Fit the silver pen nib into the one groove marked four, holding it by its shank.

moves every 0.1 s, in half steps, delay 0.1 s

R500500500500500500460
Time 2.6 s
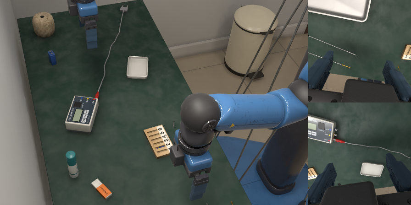C548 R460696496500600500468500595094e534661517 L528706384500600500468500595094e595672418

R510502494500494500460
R526506487500488500460
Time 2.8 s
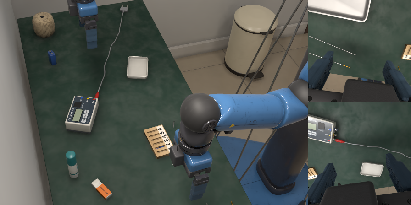C548 R460696496500600500468500595094e534660517 L528706384500600500468500595094e595672418

R549510475500480500460
R567516463500472500460
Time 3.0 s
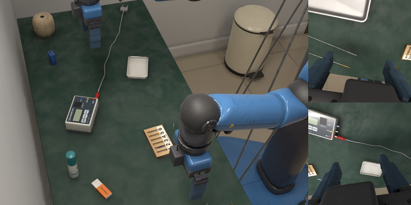C548 R466697493500600500460500592058e538663516 L527706384500600500468500595094e595672418

R579522458500470500464
R581524456500468500500
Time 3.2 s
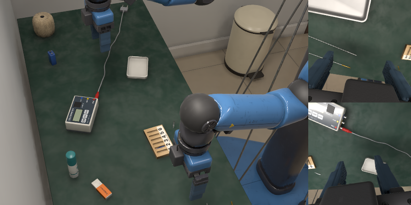C548 R474700488500600500449500586047e545666516 L527706384500600500468500595094e595672418

R581526456500468500500
R581530458500470498500
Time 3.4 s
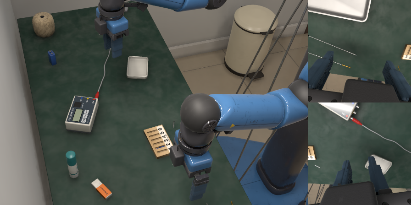C548 R483703483499600500439499579022e552669516 L528706384500600500468500595094e595672418

R581534458500470498500
R579536458500468500500
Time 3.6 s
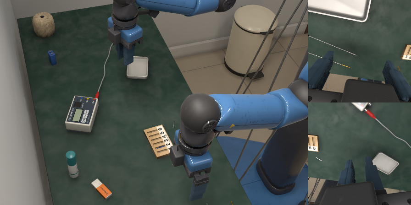C548 R492706478500600501430499572022e558671517 L527706384500600500468500595094e595672418

R577540458498468500500
R575544460498470498500
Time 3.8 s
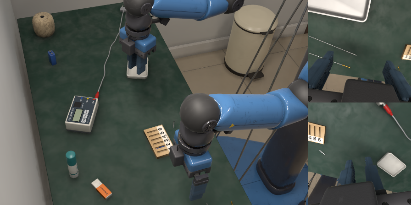C548 R498710475499600501424499565022e561672517 L527706384500600500468500595094e595672418

R573548462500470498500
R569552462500468500500
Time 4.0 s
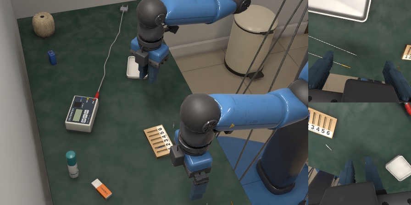C548 R509716469500600500415500553022e569674519 L528706384500600500468500595094e595672418

R565560465498468500500
R561566467498470498500
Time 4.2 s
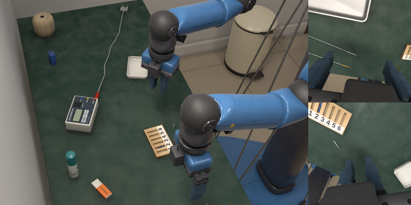C548 R516723465500600500409500542022e572674521 L528706384500600500468500595094e595672418

R553568471500470498500
R543566477500468500500
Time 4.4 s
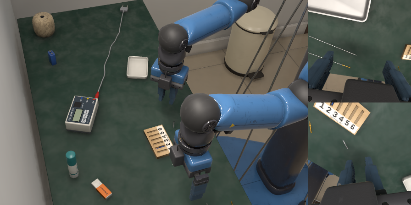C548 R521729462500600500406500534022e573674521 L528706384500600500468500595094e595672418

R530554485498472500500
R518536490498478500500
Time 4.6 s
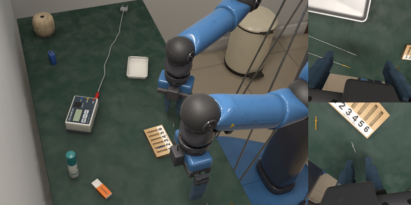C548 R525737460500600501402500520022e575675522 L528706384500600500468500595094e595672418

R508520496498486500500
R502508500500494500500
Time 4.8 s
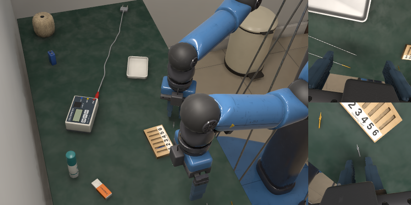C548 R526739459500600500401500515022e575675522 L528706384500600500468500595094e595672418

R500500500
hold
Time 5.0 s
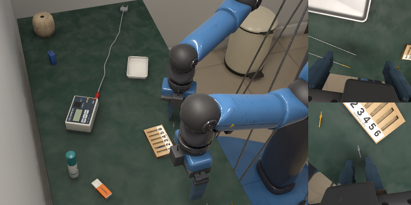C548 R526740459500600500401500514022e575675522 L528706384500600500468500595094e595672418

hold
R500508500
R498522502498498500500
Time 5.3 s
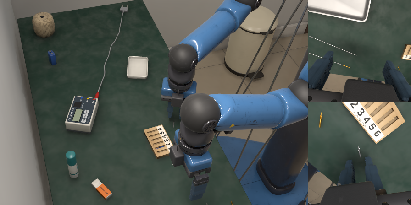C548 R526740459500600500401500514022e575675522 L528706384500600500468500595094e595672418

R498528502
R498528502500498500500
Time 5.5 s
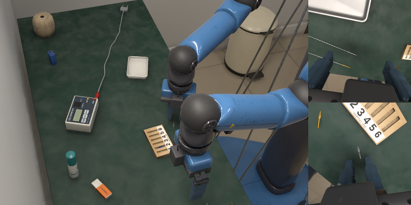C548 R526742459500600500401500513022e575675522 L528706384500600500468500595094e595672418

R500520500
R500510500
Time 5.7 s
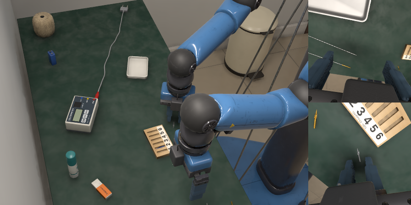C548 R526745459500600500401500512022e575674522 L528706384500600500468500595094e595672418

R500504500
hold
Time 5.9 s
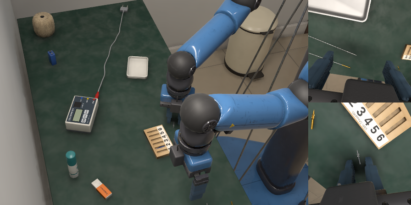C548 R526747459500600500401500512022e575674521 L527706384500600500468500595094e595672418

hold
R500500500500500500497
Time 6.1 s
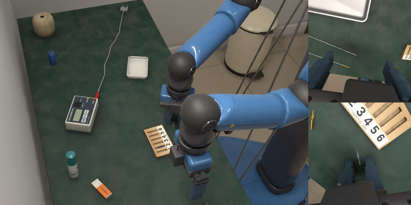C548 R526747459500600500401500512022e575674521 L528706384500600500468500595094e595672418

R500500500500500500497
hold
R500498500500500500497
R500498500500500500497
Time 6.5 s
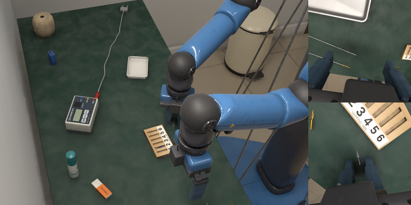C548 R526747459500600500401500512020e575674521 L527706384500600500468500595094e595672418

R500500500500500500497
hold
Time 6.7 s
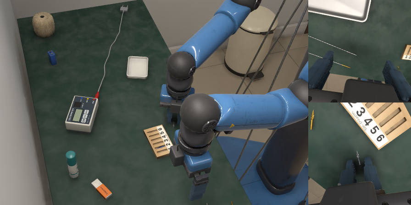C548 R526747459500600500401500512019e575674521 L528706384500600500468500595094e595672418

R500500500500500500497
hold
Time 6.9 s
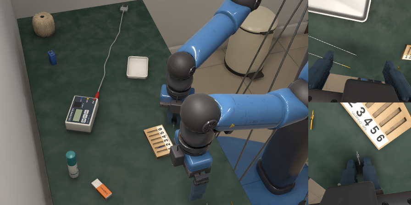C548 R526747459500600500401500512013e575674521 L528706384500600500468500595094e595672418

R502500500500500500497
hold
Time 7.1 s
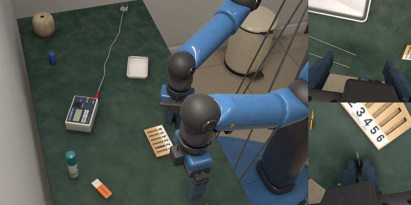C548 R526747459500600500401500512010e575674521 L528706384500600500468500595094e595672418

R500498502500500500497
hold
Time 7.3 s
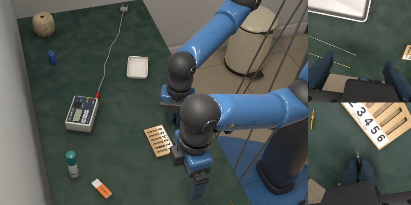C548 R526747459500600500401500512010e575674521 L528706384500600500468500595094e595672418

R500500500500500500497
hold
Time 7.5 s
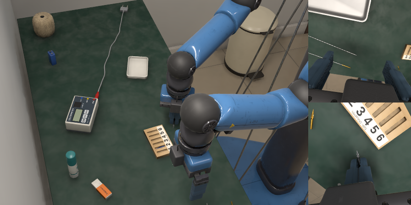C548 R526747459500600500401500512003e575674521 L528706384500600500468500595094e595672418

hold
hold
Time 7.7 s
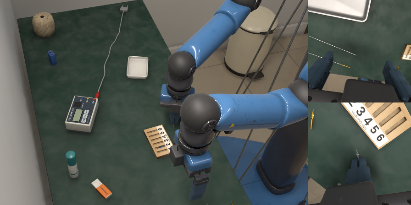C548 R526747459500600500401500512002e575674521 L528706384500600500468500595094e595672418

R500498500
R500494500500500500506
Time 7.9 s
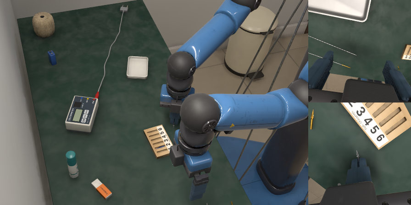C548 R526747459500600500401500512002e575674521 L528706384500600500468500595094e595672418

R500486498500510500500
R498480498500526500500
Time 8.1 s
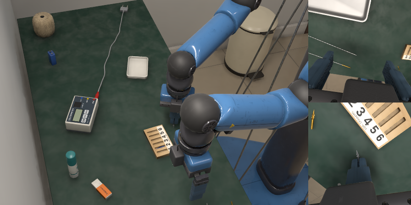C548 R526746459500600500401500513002e575674522 L528706384500600500468500595094e595672418

R496474494500534500500
R494472488500536500500
